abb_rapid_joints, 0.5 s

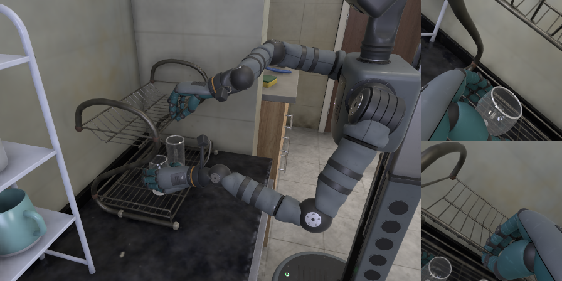R joints 101 -8 -96 77 -143 82 -89, 558 137 289, 47 0 -88, 88 1 47, 0, tips 15 40 124, 20 50 124, 4 53 126, -13 54 121, -27 50 109. L joints 17 22 -16 90 5 -27 98, 612 170 116, 68 -65 -34, -69 -72 -1, 74, tips 15 -2 125, 21 -91 125, 4 -91 126, -13 -92 122, -27 -89 109. Torso joints 649. Camera 243 856 631, 25 -84 -48, -96 -28 0
T_ROB_R: MoveAbsJ [101.2,-7.6,-95.9,76.9,-143.3,82.0,-89.0], vmax, fine, tool0;
T_ROB_R: g_MoveTo 0.0;
T_ROB_R: Set_thumb [15.5,39.8,123.5];
T_ROB_R: Set_index [20.3,50.0,123.7];
T_ROB_R: Set_middle [4.1,53.3,125.6];
T_ROB_R: Set_ring [-12.7,54.0,121.0];
T_ROB_R: Set_little [-27.2,50.2,109.3];
T_ROB_L: MoveAbsJ [16.9,21.6,-15.6,89.6,4.7,-27.5,98.0], vmax, fine, tool0;
T_ROB_L: g_MoveTo 74.1;
T_ROB_L: Set_thumb [14.9,-2.2,124.5];
T_ROB_L: Set_index [21.3,-91.3,125.4];
T_ROB_L: Set_middle [3.8,-91.3,125.7];
T_ROB_L: Set_ring [-12.6,-91.7,121.9];
T_ROB_L: Set_little [-26.8,-89.3,109.1];
Set_torso [648.7];

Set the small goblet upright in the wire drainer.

T_ROB_R: MoveAbsJ [101.2,-7.5,-95.7,77.0,-143.2,81.9,-88.9], vmax, fine, tool0;
T_ROB_R: g_MoveTo 4.2;
T_ROB_R: Set_thumb [15.4,35.7,123.9];
T_ROB_R: Set_index [20.4,54.4,124.0];
T_ROB_R: Set_middle [3.9,57.4,125.6];
T_ROB_R: Set_ring [-12.7,58.0,121.1];
T_ROB_R: Set_little [-27.2,53.4,109.3];
T_ROB_L: MoveAbsJ [9.1,30.8,-12.4,101.5,9.5,-30.2,100.6], vmax, fine, tool0;
T_ROB_L: g_MoveTo 94.3;
T_ROB_L: Set_thumb [14.9,8.8,124.5];
T_ROB_L: Set_index [20.8,-102.1,124.9];
T_ROB_L: Set_middle [3.8,-102.3,125.7];
T_ROB_L: Set_ring [-12.6,-103.3,121.6];
T_ROB_L: Set_little [-27.6,-101.9,104.2];
